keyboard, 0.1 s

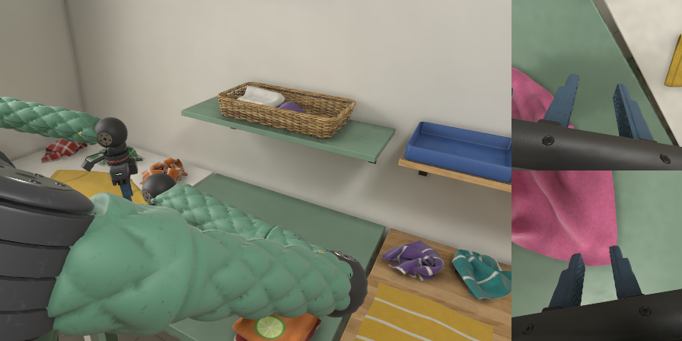R -215 706 841, 8 100 3, 14 2 -99, 29. L -368 612 980, 11 99 1, -25 2 97, 40. Base. Camera 1558, 1 46 89, 100 -3 0

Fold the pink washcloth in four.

R> d6 r4 z5 L> d7 f3 s9 e1
